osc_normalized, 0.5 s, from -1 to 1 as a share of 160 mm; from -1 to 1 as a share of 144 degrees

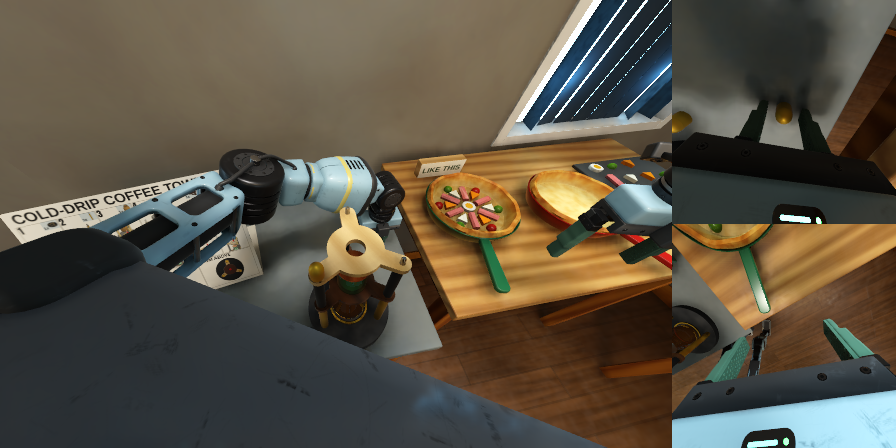R 483 -300 1042, 0 0 -100, 24 -97 0, 104. L 574 51 775, 0 0 -100, 49 -87 0, 44. Base. Head 20 52. Camera 160 26 1355, 58 21 -78, 34 -94 0

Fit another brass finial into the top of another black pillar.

[0.000, 0.000, 0.000, 0.000, 0.000, 0.000, -0.89, -0.001, -0.001, 0.001, 0.001, -0.002, 0.000, 0.66, 0.000, 0.000, 0.000, 0.000, 0.000]
